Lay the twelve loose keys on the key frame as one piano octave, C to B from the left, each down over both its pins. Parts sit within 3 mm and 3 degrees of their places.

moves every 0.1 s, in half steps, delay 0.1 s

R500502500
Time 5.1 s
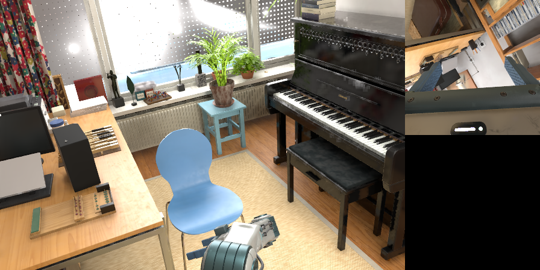C526 R473702456409539516468458415110e501638373

B501500498
B502500494
B504500487
B507500479
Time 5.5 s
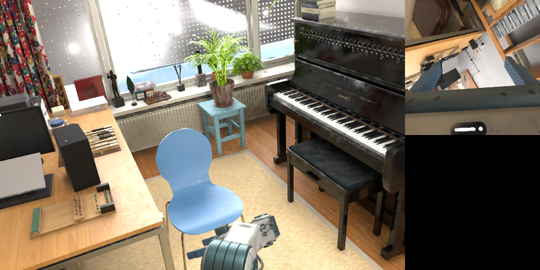C526 R474702457409539516467458416110e500638374

B510500472
B512500466
R502502501 B513499460
B515499455
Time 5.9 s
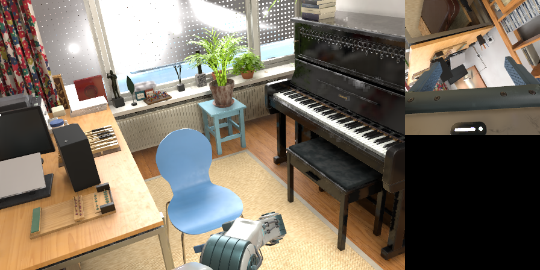C526 R481702463411539524459458419110e500638377

B518499450
B520499446
B521499440
B522499435
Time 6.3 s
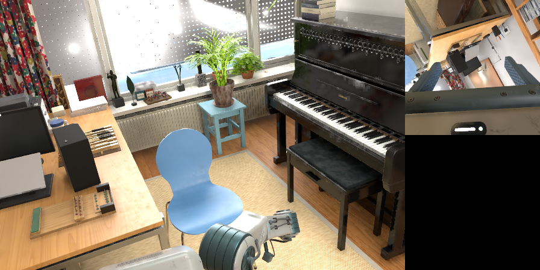C526 R495702472416539538447458426110e500638384

B524498431
B526498427
B527498424
B527498422
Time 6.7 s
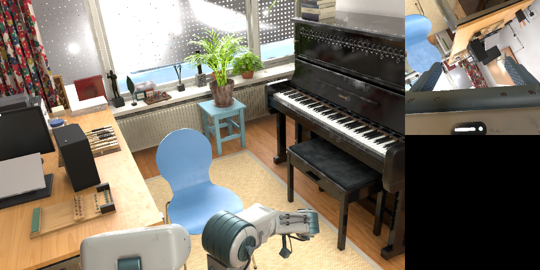C526 R515702481426539555433458439110e502638394

R503502499 B528498419
B529498418
B530497416
B530497415
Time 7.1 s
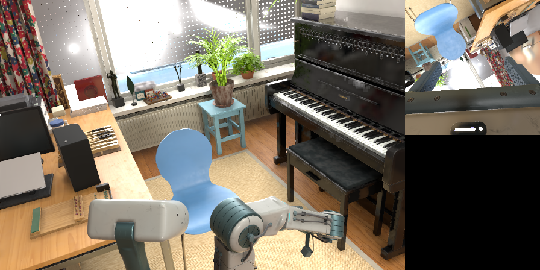C526 R541702486442539571420458457110e506638405

B529497416
B529497418
B529497417
B529497419
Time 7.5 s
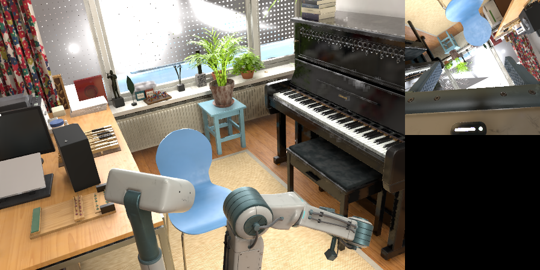C526 R568702483462539584412458479110e514638414

B529497421
B528498423
B526498426
B525498428
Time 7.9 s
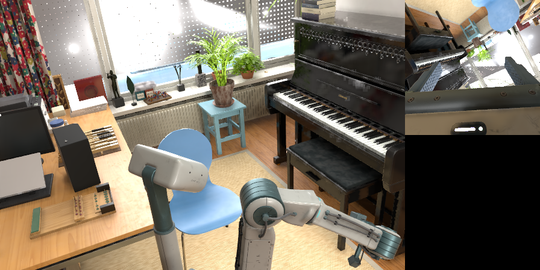C526 R592702476483539591409458501110e523638422

B524498431
B523498435
R499502502 B521498440
B519498445
